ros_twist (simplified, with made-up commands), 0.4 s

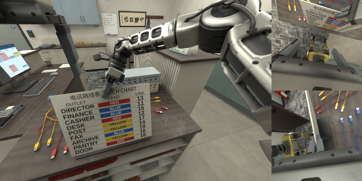R 456 25 263, -29 50 -81, 94 0 -34, 4. L 324 108 433, 0 0 -100, 0 -100 0, 110. Base. Head -15 35. Camera 125 -23 502, 79 -21 -57, -26 -97 0

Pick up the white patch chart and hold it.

right_twist: {linear: {x: 0.002, y: -0.020, z: 0.125}, angular: {x: 0.00, y: 0.00, z: 0.00}}
right_gripper: {position: 0.000}
left_twist: {linear: {x: 0.000, y: 0.000, z: 0.000}, angular: {x: 0.00, y: 0.00, z: 0.00}}
left_gripper: {position: 0.110}
cmd_vel: {linear: {x: 0.000, y: 0.000}, angular: {z: 0.000}}
head: {pan: 0.00, tilt: 0.00}
